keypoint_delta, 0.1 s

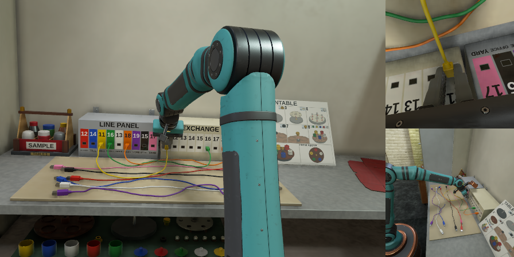R -82 315 1248, -6 81 58, -99 0 -10, 14. Camera 381, 1 19 98, 100 -6 0

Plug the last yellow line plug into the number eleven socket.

R501500499515501502485501498
